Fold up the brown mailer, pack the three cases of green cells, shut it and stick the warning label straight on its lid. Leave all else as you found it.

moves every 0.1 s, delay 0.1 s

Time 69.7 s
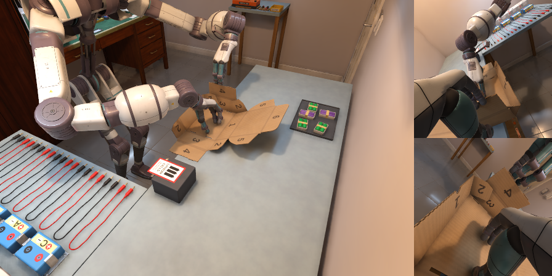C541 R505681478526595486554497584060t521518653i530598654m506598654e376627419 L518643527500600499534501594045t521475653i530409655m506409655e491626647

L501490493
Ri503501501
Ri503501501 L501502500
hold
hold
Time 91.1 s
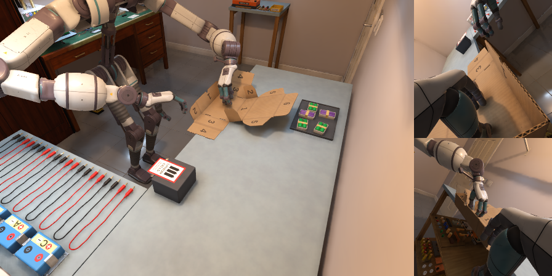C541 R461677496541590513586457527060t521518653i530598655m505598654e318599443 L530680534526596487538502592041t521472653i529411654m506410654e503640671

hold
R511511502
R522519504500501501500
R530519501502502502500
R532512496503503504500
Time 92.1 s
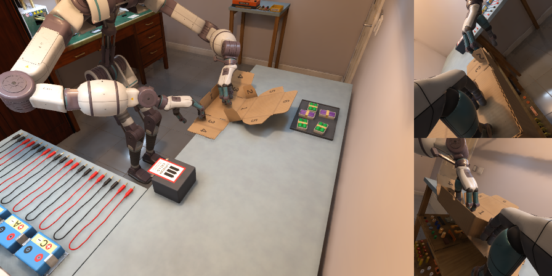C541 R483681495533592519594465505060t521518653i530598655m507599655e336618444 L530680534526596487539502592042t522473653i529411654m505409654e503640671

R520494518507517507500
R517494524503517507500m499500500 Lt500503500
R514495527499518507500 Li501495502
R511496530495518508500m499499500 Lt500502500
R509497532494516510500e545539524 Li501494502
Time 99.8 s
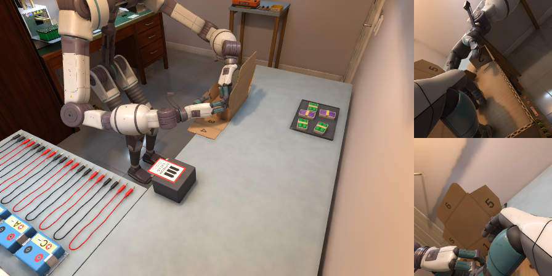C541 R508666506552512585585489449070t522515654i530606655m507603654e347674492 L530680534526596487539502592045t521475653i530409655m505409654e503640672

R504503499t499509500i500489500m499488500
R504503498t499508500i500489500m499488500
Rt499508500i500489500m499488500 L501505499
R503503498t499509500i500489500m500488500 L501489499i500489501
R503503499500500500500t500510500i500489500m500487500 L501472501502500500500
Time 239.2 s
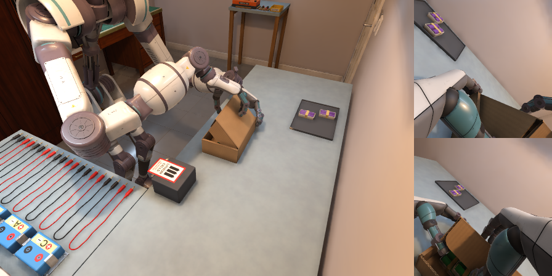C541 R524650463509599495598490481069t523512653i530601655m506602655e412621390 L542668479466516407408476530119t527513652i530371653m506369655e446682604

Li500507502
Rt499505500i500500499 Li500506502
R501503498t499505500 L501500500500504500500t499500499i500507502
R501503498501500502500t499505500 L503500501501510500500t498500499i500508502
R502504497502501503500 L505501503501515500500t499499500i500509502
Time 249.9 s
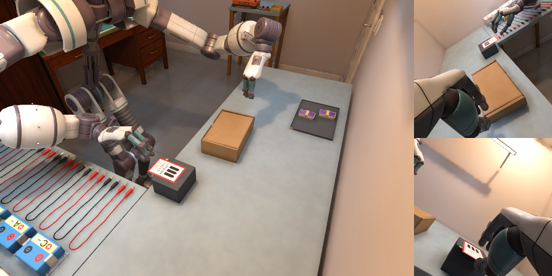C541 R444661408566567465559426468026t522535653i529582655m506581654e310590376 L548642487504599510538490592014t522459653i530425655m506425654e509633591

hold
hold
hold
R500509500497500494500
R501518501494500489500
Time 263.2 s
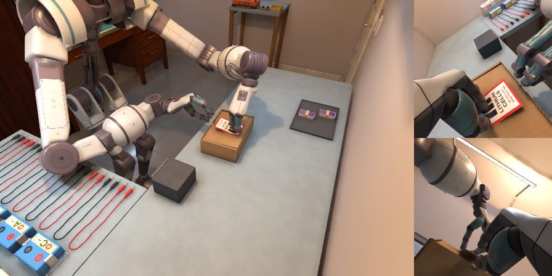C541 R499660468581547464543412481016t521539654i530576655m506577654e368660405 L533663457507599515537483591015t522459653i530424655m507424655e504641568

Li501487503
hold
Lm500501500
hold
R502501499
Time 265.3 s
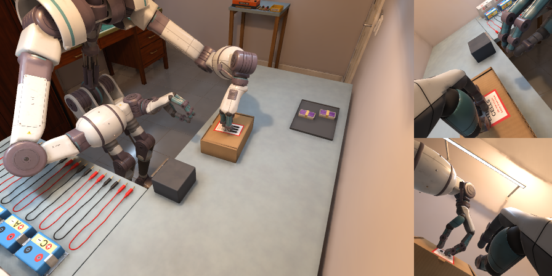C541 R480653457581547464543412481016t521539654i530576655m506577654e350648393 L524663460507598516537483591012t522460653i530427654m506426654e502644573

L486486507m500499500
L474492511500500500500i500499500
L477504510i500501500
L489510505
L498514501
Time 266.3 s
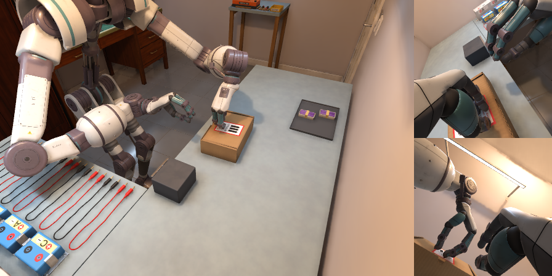C541 R480653457581547464543412481016t521539654i530576655m506577654e350649393 L516663464507599516537483591013t522459653i530427654m506425654e500647578

Rt500499500i500501500m500501500 L501503501t500503501i500494501m500497501
Rt500496500i500505500m500504500 L501490501t500506501i500489501m500493501
Rt500492500i500508500m500508500 L501476502t500509500i500484500m500488500
Rt500490500i500511500m500510500 L503467510499498500500t500511500i500486500m500488500
Rt500489500i500511500m500511500 L506470520498496500500t500512500i500490500m500489500
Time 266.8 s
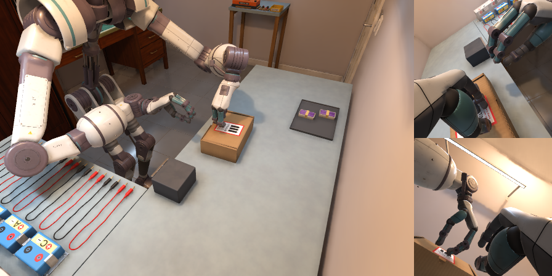C541 R481653457581547464543412481027t521534654i530581655m506582654e350649393 L517657465507599516537483591030t522466653i530414655m506416654e502644578

Rt500488500i500511500m500511500 L510477535497493501500t500512500i500492500m500490500
Rt500488500i500511500m500511500 L513481544495491502500t500511500i500493500m500491500
Ri500508500 L515484550495490502500
L515484550495490502500i500497500
L515484549495491501500
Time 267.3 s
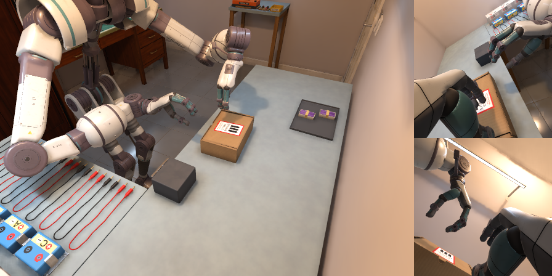C541 R481653457581547464543412481058t521519654i530597655m506597655e350648393 L523646484503600509524491597058t521481653i530403655m506402655e501643599

L515484548495491501500
L514484549496490502500
L514485546496491502500
L509491530497494501500
L503497511
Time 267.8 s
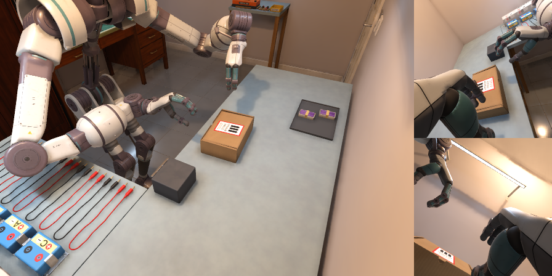C541 R481653457581547464543412481060t521518654i530598655m506598655e350648393 L530638508500600500508500600059t521482653i530402655m506402655e495640622

hold
hold
hold
hold
L500500501
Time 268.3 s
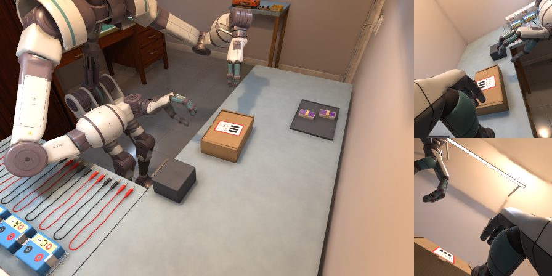C541 R481653457581547464543412481060t521518654i530598655m506598655e350649393 L530637509500600500507500600059t521482653i530402655m506402655e495640622

R499499502 L500501501
hold
hold
hold
hold
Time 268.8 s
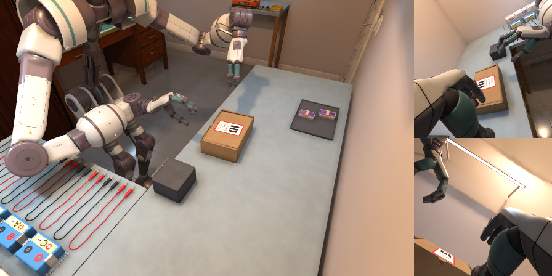C541 R480653458581547464543412481060t521518654i530598655m506598655e350649393 L530638509500600500507500600059t521482653i530402655m506402655e495640622

hold
hold
hold
hold
hold
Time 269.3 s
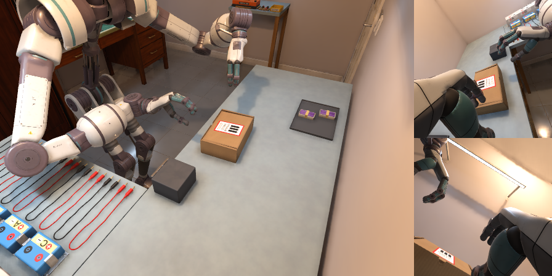C541 R480653458581547464543412481060t521518654i530598655m506598655e350649393 L530638509500600500507500600059t521482653i530402655m506402655e495640622

hold
hold
hold
hold
hold
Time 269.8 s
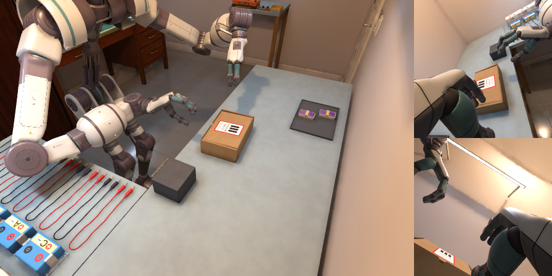C541 R480653458581547464543412481060t521518654i530598655m506598655e350649393 L530638509500600500507500600059t521482653i530402655m506402655e495640622

done
